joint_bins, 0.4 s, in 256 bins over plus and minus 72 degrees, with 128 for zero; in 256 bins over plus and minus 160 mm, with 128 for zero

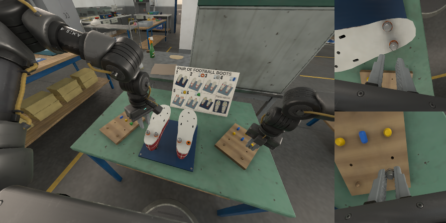R joints 107 49 -120 115 -70 3 10, 464 -354 80, 1 0 -100, -61 -79 0, 15. L joints 123 24 -113 126 -65 19 -117, 424 162 204, 0 0 -100, -79 61 0, 21. Torso joints 675. Base. Camera 130 12 594, 70 12 -71, 16 -99 0

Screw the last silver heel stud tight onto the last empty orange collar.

136 119 129 137 127 135 96 0 124 134 122 117 125 126 140 49 128 128 128 128
